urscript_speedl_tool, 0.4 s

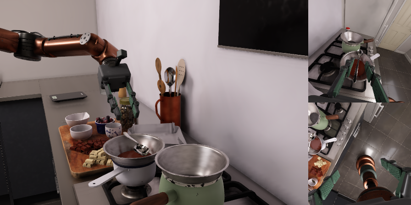R -361 75 525, 0 100 0, -39 0 -92, 138. L -87 258 841, 31 55 -78, -93 0 -37, 42. Camera 1388, -1 27 96, 100 2 0

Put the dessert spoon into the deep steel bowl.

speedl(in_tool([0.000, 0.000, 0.000, 0.00, 0.00, 0.00]), a=5) # right
rq_move(0) # right
speedl(in_tool([-0.007, -0.001, 0.020, 0.00, 0.00, 0.00]), a=5) # left
rq_move(178) # left
